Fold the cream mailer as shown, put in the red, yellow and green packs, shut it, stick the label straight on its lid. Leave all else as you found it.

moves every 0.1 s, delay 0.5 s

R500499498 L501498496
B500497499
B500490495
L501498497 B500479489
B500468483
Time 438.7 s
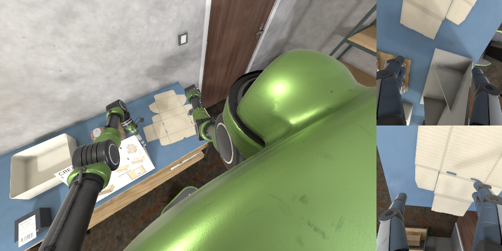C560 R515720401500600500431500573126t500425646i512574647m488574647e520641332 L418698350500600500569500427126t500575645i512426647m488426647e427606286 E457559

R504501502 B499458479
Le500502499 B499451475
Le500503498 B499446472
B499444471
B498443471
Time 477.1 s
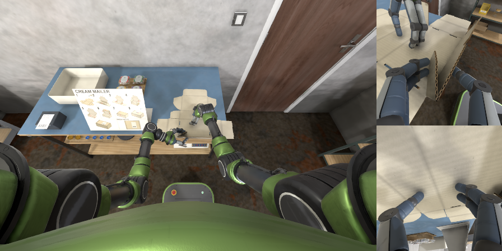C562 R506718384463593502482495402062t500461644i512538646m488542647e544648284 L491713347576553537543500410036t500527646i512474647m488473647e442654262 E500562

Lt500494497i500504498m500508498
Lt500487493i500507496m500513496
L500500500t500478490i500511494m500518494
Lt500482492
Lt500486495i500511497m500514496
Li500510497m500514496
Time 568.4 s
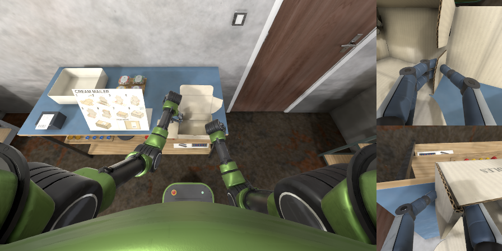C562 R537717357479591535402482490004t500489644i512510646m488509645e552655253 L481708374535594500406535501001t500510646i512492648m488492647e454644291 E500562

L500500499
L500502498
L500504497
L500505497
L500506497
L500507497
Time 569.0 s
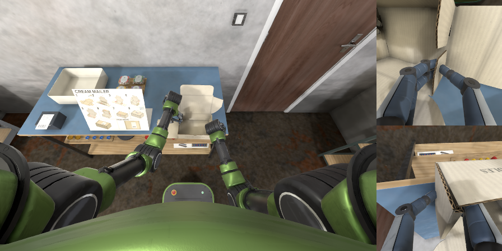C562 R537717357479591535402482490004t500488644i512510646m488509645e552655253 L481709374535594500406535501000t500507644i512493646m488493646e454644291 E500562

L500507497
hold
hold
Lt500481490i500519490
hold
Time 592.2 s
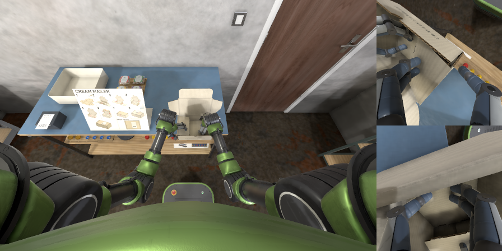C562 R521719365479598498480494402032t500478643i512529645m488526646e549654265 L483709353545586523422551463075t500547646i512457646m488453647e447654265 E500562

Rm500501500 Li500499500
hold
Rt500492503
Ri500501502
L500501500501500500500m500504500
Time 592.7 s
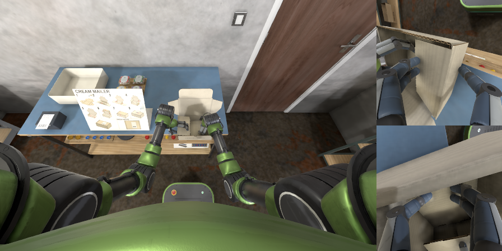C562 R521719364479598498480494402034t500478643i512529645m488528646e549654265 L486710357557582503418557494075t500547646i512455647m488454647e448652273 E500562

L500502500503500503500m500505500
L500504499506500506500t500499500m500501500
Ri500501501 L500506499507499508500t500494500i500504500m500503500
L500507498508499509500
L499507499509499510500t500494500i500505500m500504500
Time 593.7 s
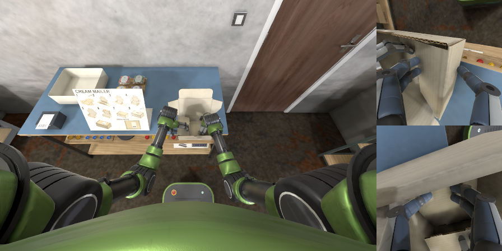C562 R521719364479598498480494402034t500478643i512529645m488529646e549654265 L486711357550586507414550503070t500543646i512455647m488457647e449653271 E500562

L498507499509499510500t500495500i500507500m500505500
L498507500509499510500t500496500i500507500m500504500
L498507500509499510500t500496500i500507500m500504500
L498506500508499509500t500496500i500507500m500504500
L497505500507499508500t500496500i500507500m500504500
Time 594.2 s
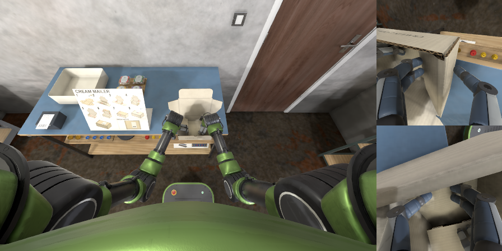C562 R521719365479598499480494402034t500477643i512529645m488529646e549654265 L485714357538590519408537507057t500536645i512461646m488463646e449654266 E500562

L497504500506499507500t500495499i500507499m500505499
L497504500t500494499i500508499m500506499
Lt500493498i500508499m500506499
Lt500494498i500509499m500506499
Lt500494499i500509499m500506500
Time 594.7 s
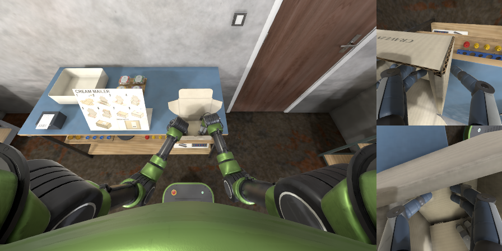C562 R521719365479598499480494402034t500477643i512529645m488529646e549654265 L484716357526592530403524509044t500530645i512467646m488469646e449654262 E500562

R500500500500500500500 Lt500493499i500509499m500506500
Lt500492499i500508499m500505500
Lt500491498i500508499m500506499
R500501500 Lt500490497i500509498m500506498
Lt500489497i500510498m500507498
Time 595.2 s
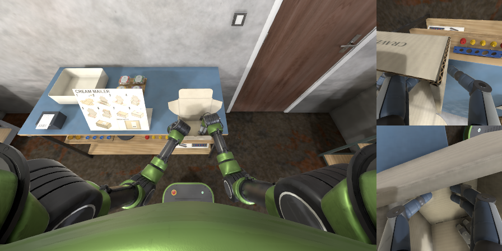C562 R521719365479598499480494402034t500477643i512529645m488529646e549654265 L483717357521591535402519509030t500523643i512474646m488477645e449654261 E500562

Lt500488496i500511497m500508498
R500503499 Lt500487496
R501507498499500500500t500494501i500501500m500501500 L498500499t500486495i500512496m500509497
R501511496498500500500t500493501 L496500498t500485495i500513496
R501512496t500491502 L494500498t500484495i500514496m500510497
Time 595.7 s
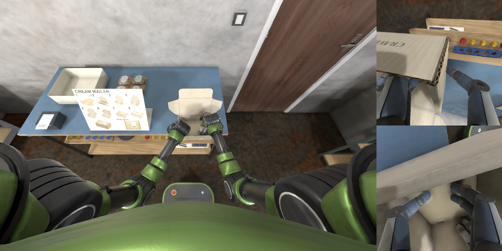C562 R521719364479598499480495402037t500475644i512529646m488529646e549654264 L483717357521592534402519509023t500520644i512478646m488481645e448654260 E500562

R502512496t500490502i500500501 L494501499t500484494i500515495m500512496
Rt500489502 L493501499500500499500i500517494m500513495
R502512496t500488503 L493501499500500497500t500485494i500518494m500515495
Rt500487503 L493501499500500494500t500485493i500520493m500516494
Rt500486503 L493500499500500493500
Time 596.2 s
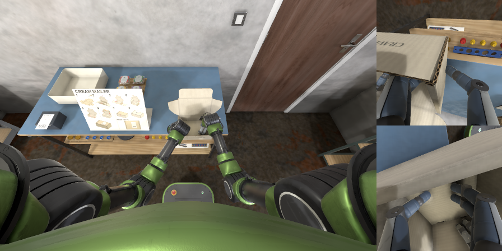C562 R521719364479598499480495402038t500474644i512530646m488530646e549654264 L483717357521591535402519509022t500519644i512478646m488482646e448654260 E500562

Rt500485504i500501502 L494500499500500492500t500485493i500521492m500519492
Rt500484504i500502502 L495499499500500491500i500521492
L496499499500500491500t500486495i500520493m500519493
Rt500483503 L496498499500500491500
Rt500482503 L497498500500500492500t500487495m500514495
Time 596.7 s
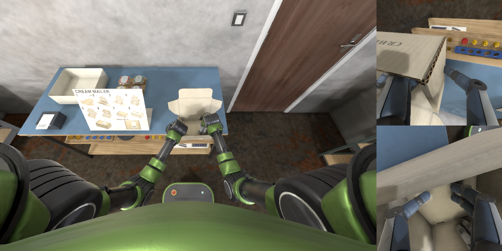C562 R521719365478598499480495402039t500474644i512529646m488530646e549654265 L481717357525590535403523510019t500515643i512478647m488480646e447655259 E500562

Rt500481503i500503501 L497498500500500493500t500486494m500515494
Rt500480503 L498498500500500497500i500513495
Rt500479503i500504502 L499498500500500501500m500516493
R502513497497500500500t500478503 L499499500500500504500
Ri500505502 L500499500500500506500
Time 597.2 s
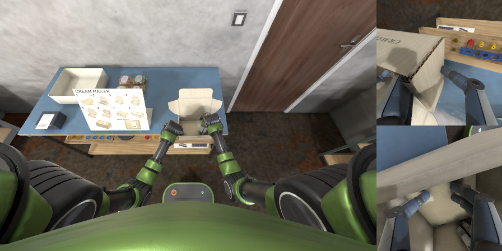C562 R521719365479598499480495402039t500473645i512528646m488530646e549654265 L481717357536586535407535510005t500510642i512488644m488488644e446655257 E500562

Rt500477502i500506501 L500499500500500507500
Rt500476502 L500499500500500507500
Ri500507501 Lt500486494i500514494m500517492
Rt500475502
Rt500475502i500506501
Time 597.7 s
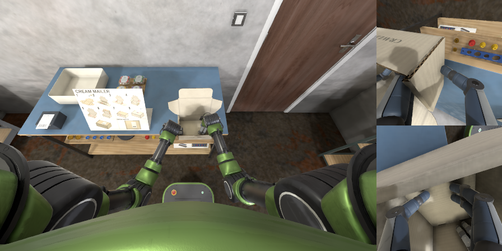C562 R521719365479598499480495402039t500473645i512528647m488530646e549654265 L481717357536586535407535510004t500510642i512488645m488488645e445655257 E500562

Rt500475502
hold
hold
Ri500502500 L499500500500500502500
Ri500501500 L500500500500500504500
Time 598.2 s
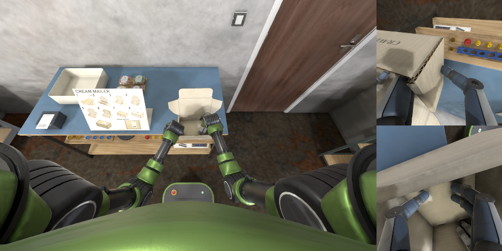C562 R521719365479598499481495402042t500471645i512530647m488530646e550654265 L481717357530588535405529510004t500510643i512488645m488489645e446655258 E500562

Rt500481501 L500500500499500506500
R501513498t500482502i500499500 L500500500499500507500
R501508498 L500501500499500507500
R501501498t500483502 L500501500500500507500
R500487498497500500500t500485501i500498499
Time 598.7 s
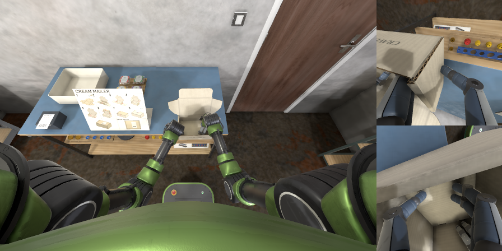C562 R521718365479598500481496402049t500466646i512533647m488530646e550654265 L481717357530589535405528510004t500510643i512488645m488489645e446655258 E500562

R500472499t500488500 L500501500500500502500
R498456499499500501500t500500499i500498500
R497449498t500513498
R495454498500502501500t500516498
R493464500499505501500
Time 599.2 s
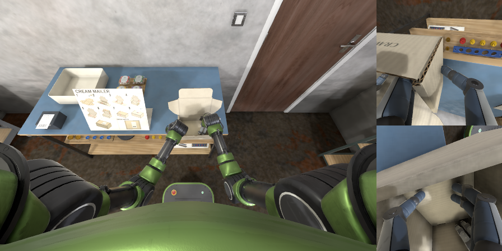C562 R521718364479598499481495402054t500460647i512532647m488530646e550654264 L481717357522591535402519510004t500510643i512488645m488490645e447655259 E500562

R489477503496512501500t500506500
R484488504494519502500
R479494506492525503500
R476497508491529503500t500501500
R474498508490531503500
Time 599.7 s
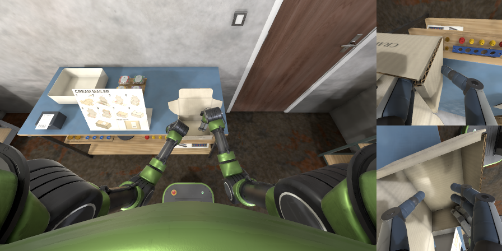C562 R520704363478598499480494402050t500462646i512530647m488530646e549654263 L481717356521591535402519510004t500510643i512489645m488490644e447655258 E500562

R473498509490532503500
R473498509490533502500
R473498509490533502500
R473499508490533502500
R473499508490533502500
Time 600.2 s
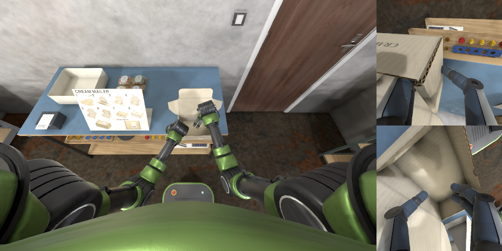C562 R513698365474597497453484413044t500469646i512530647m488530646e546653269 L481717356521591535402518510004t500510643i512489645m488490644e447655258 E500562

R473498508491533502500
R473498508491532501500
R475498507491530501500
R477498506492527501500
R482498504494522500500
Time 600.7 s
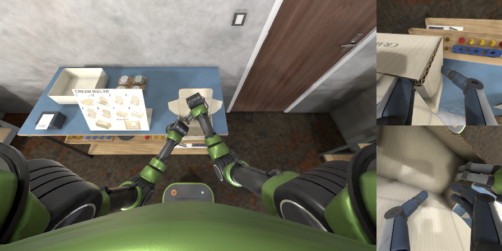C562 R502697369469595496421472446044t500469646i512530647m488530646e539648281 L481717356521591535402518510004t500510643i512489645m488490644e447654258 E500562

R488498503496515500500
R494499501498509500500
hold
hold
hold
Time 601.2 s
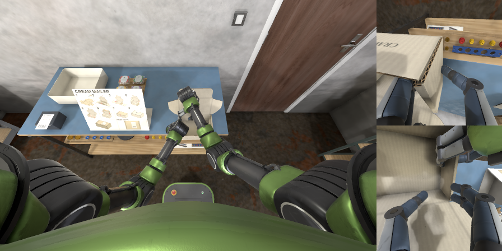C562 R491697372466594498407466487044t500469646i512530647m488530646e532642292 L481717356521591535402519510004t500510643i512489645m488490644e448654258 E500562

hold
Lt500490497i500511496m500512495
Lt500494499i500508497m500510496
Lt500496500i500506498m500508497
Lt500497499i500505498m500507497
Lt500498499i500504498m500506497
Lt500499500i500504499m500505498
Li500503499
Lm500504498
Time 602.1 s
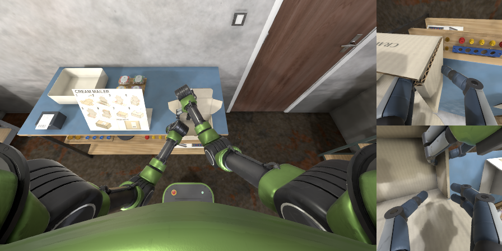C562 R489697373466594499406466498044t500469646i512530647m488530646e530639295 L481717356521591535402518510005t500511644i512488645m488489645e447654258 E500562

Li500502499
R500503499
R500507500 Lt500497499i500503500
R500512500 Lm500504499
R501514500500499500500
R502515500 Li500503499
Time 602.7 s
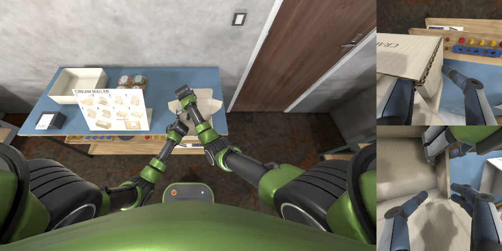C562 R489697373466594499406466498044t500469646i512530647m488530646e530639295 L481717356521591535402519510006t500512644i512488645m488489645e447654258 E500562

R503515500 Lm500505499
R503515500
R504514499
R504517499m500499501
R504519499m500497501
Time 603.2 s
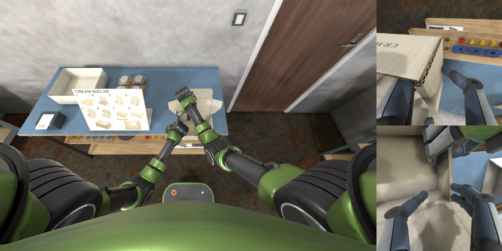C562 R489700373466594499406466498044t500469646i512530647m488530646e530639295 L481717356521591535402519510006t500512644i512488646m488489645e447655258 E500562

Ri500494500m500495501
R502517498i500492500m500493501
Ri500489500m500490501
Ri500487500m500489501
Ri500485500m500487501
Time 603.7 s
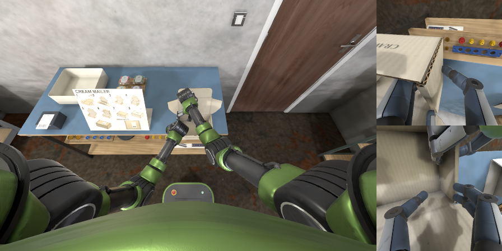C562 R490703374464593499407464497048t500469646i512534646m488534646e530639297 L481717357521591535402518510006t500512644i512488646m488489645e447655260 E500562

Ri500484500m500486501
Ri500483499m500485500
Ri500482499m500485500
R501514498t500503500i500490500m500491500 Lt500492497i500507497m500508496
R501509498499501495500i500493500m500493500 Lt500485493i500513495m500514494
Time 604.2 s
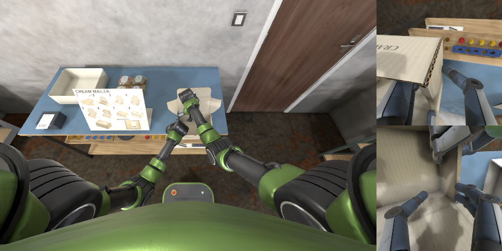C562 R490704375462592499408462496052t500469646i512538647m488537646e531640297 L481718357521591535402518510006t500512645i512488646m488490645e447655260 E500562

R501500498499501497500m500494500 Lt500480489i500517492m500518491
R501488498500500499500i500494500m500494500 Lt500481490
R504477496500499500500
R511470491501499500500i500499500m500499500 Lt500482491
R521469484i500497500m500498500
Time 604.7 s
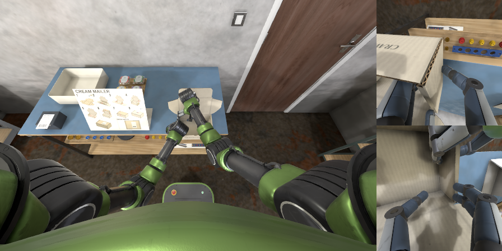C562 R490703375461592499408461496047t500470646i512535647m488534647e531640297 L481718357521591535402518510005t500511644i512488646m488490645e447655260 E500562

R531471477
R535473477501501501500 L500499501
R532476482503505503500 L500499507
R525479493507510505500 L500499515
R518480505511516508500 L500500524
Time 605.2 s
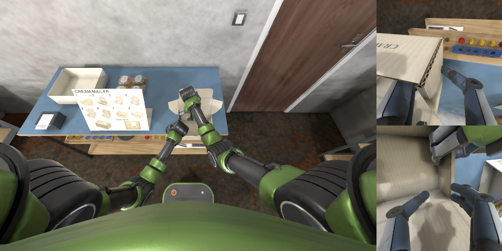C562 R493697372461592499408461496041t500472646i512530647m488529647e533641293 L481717356521591535402518510004t500510643i512489645m488490645e448655258 E500562

R513479514514521510500 L500500530
R510477521515525512500 L500500534500501500500
R509476523515528512500 L500499534
R509474525513531512500 L500499529
R509473525512532512500 L499499521
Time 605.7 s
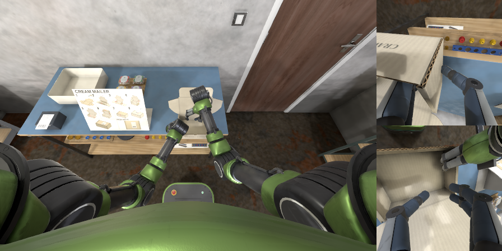C562 R504687366458591506409458500039t500472646i512527647m488528647e540647284 L481717359521591535402518510004t500510643i512489645m488490645e448654260 E500562

R509471526510533512500 L499499511
R509470526509533512500
R508470526507533512500
R509470527506533512500
R508471528506534512500
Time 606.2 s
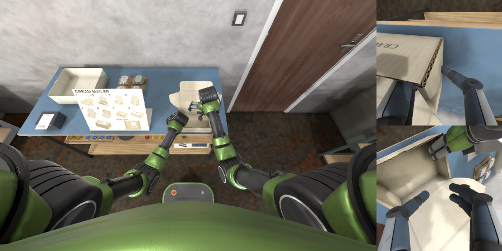C562 R508677375453579540421443522039t500472646i512527647m488528647e544650278 L481718372521591534402518511004t500510643i512489645m488490645e452652271 E500562

R508470529505534513500
R508470530505534513500
R508470530505533513500
R508472530504531512500
R507476527503527510500
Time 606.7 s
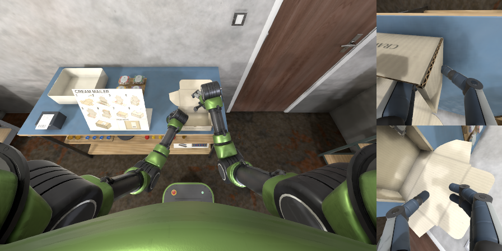C562 R512665387466566567448428546039t500472646i512527647m488528647e544649281 L480717374521591535402518511004t500510643i512489645m488490645e453651274 E500562

R505482521502520508500
R503488514502513506500
R502493507501507503500
R501496502
hold
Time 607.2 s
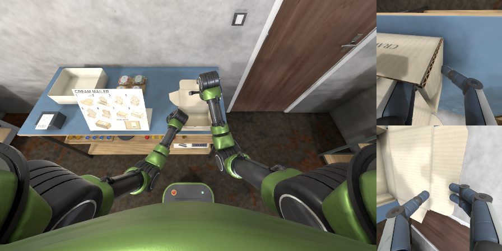C562 R516655399488558580482419556039t500472646i512527647m488528647e541645289 L480717374521591535402518511004t500510643i512489645m488490645e453651273 E500562

hold
hold
hold
hold
hold
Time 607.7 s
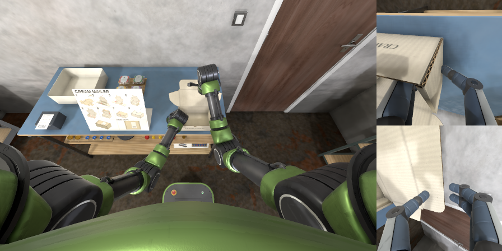C562 R517650405499556583500417556039t500472646i512527647m488528647e539642294 L480717374521591535402518511004t500510643i512489645m488490645e453651273 E500562

hold
R500501505498500500500 L500499498
R499504510495501500500
R499510512493501500500 Lt500483492m500519491
R499516510493501500500
R499520504494500500500
R500518500496500500500
R500513498 L500499499
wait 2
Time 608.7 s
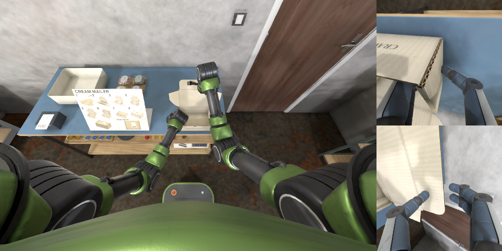C562 R517651408500560580500420560039t500472646i512527647m488528647e539640298 L480717374521591535402518511004t500510643i512489645m488490645e453651273 E500562

hold
hold
R500500496504500500500t500505500i500495500m500495500
R500500493508500500500t500512500i500487500m500487500
R500503490515500500500t500513500i500487500m500487500
